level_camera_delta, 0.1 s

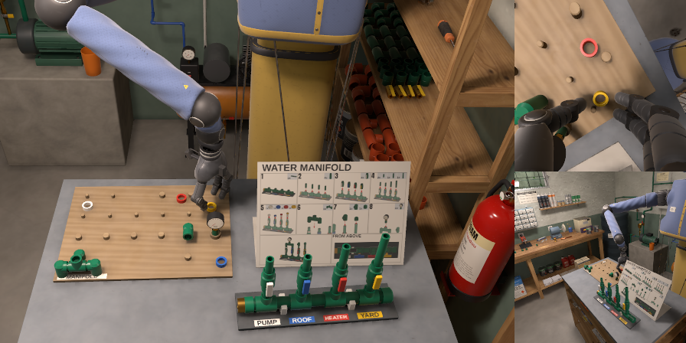R -80 1217 1194, 0 100 1, 57 -1 82, 46, tips 0 -34 176, 15 34 178, -15 34 178. Base. Camera 2092, 3 68 73, 100 -5 0

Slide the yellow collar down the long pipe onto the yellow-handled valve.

R499511500500500500494t500503500i500497500m500497500 B500500500
